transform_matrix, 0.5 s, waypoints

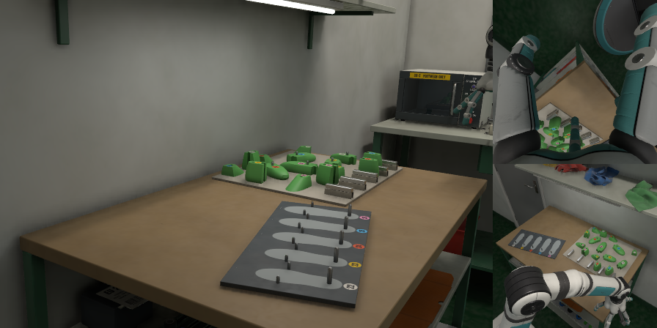R 495 -172 179, 0 0 -100, 0 100 0, 158, tips 0 -88 147, 113 -37 129, 52 71 147, -52 71 147, -113 -37 129. Base. Camera 147 1506 385, 59 -77 -23, -79 -61 3
matrix: -1.000 0.001 -0.002 0.495 0.001 1.000 -0.001 -0.172 0.002 -0.001 -1.000 0.179; gripper: 0.158; thumb: 0.000 -0.088 0.147; index: 0.113 -0.037 0.129; middle: 0.052 0.071 0.147; ring: -0.052 0.071 0.147; little: -0.113 -0.037 0.129
base: 0.000 0.000 0.000

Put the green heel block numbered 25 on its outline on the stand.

matrix: -1.000 0.004 -0.002 0.588 0.004 1.000 0.000 -0.103 0.002 0.000 -1.000 0.156; gripper: 0.125; thumb: 0.000 -0.072 0.147; middle: 0.040 0.055 0.147; ring: -0.040 0.055 0.147
